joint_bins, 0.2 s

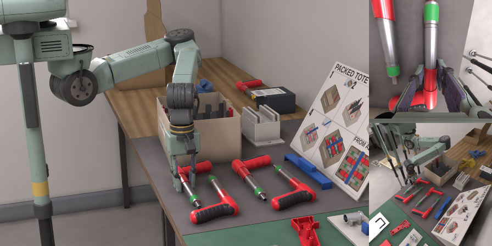R joints -20 101 94 131 84 81 -22, 478 -258 19, 1 0 -100, -100 -1 -1, 27. Torso joints 618. Base. Camera 102 -1728 695, 24 92 -32, 96 -26 -4

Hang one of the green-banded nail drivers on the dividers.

127 131 121 128 121 131 129 0 128 128 128 128
